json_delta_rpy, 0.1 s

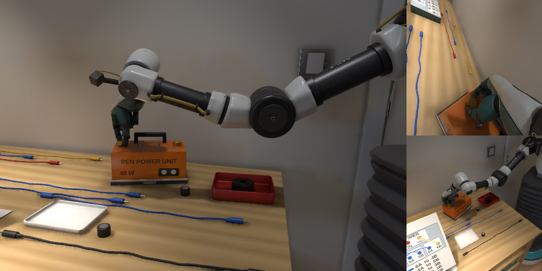R 638 -460 927, 1 1 -100, 45 -89 0, 10, tips 14 30 124, 16 66 125, 7 45 63, -10 43 56, -22 42 51. Base. Camera 540 362 1138, -15 -96 -23, -99 14 3

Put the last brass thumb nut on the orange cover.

{"arm": {"position": {"x": 0.1, "y": 0.4, "z": 0.2}, "rotation": {"roll": -0.1, "pitch": 0.0, "yaw": -3.2}, "grip": 0.00}}
